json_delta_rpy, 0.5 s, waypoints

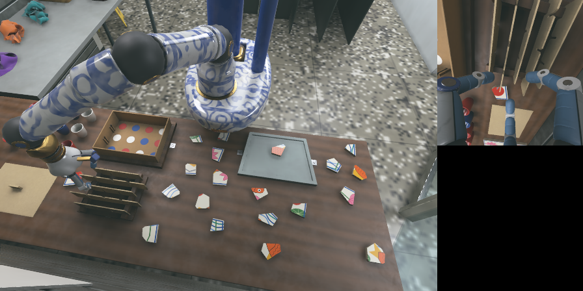R 471 -372 108, -2 0 -100, 95 -31 -1, 60, tips 0 -38 139, 33 19 140, -33 19 139. Base. Camera 684 108 753, -52 -8 -85, -15 99 0

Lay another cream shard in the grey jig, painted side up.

{"arm": {"position": {"x": -9.2, "y": -102.7, "z": -50.0}, "rotation": {"roll": -0.3, "pitch": -0.9, "yaw": -22.2}, "thumb": {"thumb_x": 0.0, "thumb_y": -0.4, "thumb_z": -0.1}, "index": {"index_x": -0.5, "index_y": -0.1, "index_z": -0.6}, "middle": {"middle_x": 0.6, "middle_y": -0.5, "middle_z": -0.4}}, "base": {"forward": 0.1, "left": -0.1, "turn_left": 0.0}}
